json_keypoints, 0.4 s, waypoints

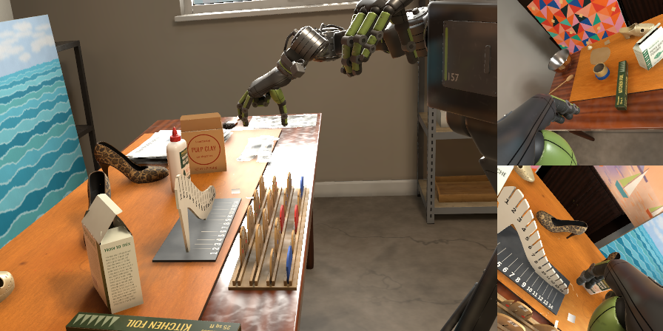R 411 -367 277, -4 -22 -98, 87 -50 8, 83, tips 15 -3 124, 24 93 126, 6 97 125, -10 40 66, -21 39 60. L 444 184 484, 0 0 -100, -100 0 0, 96, tips 15 12 123, 21 -106 124, 4 -106 125, -13 -107 122, -28 -104 102. Base. Camera 967 943 625, -34 -89 -31, -92 38 -8
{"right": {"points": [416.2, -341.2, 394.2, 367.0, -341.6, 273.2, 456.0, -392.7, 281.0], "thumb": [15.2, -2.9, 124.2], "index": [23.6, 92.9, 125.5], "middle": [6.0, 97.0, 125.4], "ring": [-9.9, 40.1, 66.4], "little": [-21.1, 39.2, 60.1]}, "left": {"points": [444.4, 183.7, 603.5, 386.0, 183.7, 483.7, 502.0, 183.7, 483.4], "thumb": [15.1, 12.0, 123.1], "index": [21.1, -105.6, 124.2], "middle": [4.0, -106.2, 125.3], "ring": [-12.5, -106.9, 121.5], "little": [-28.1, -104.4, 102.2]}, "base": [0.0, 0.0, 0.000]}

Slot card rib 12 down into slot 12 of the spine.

{"right": {"points": [355.9, -345.9, 306.0, 321.8, -355.2, 186.3, 381.3, -389.0, 191.7], "thumb": [15.0, 16.8, 124.5], "index": [23.6, 75.4, 125.3], "middle": [6.0, 79.0, 125.4], "ring": [-10.0, 40.4, 66.4], "little": [-21.4, 39.3, 60.3]}, "left": {"points": [443.4, 183.5, 603.9, 385.2, 183.4, 484.0, 501.2, 183.4, 483.8]}, "base": [-0.3, -0.4, 0.000]}
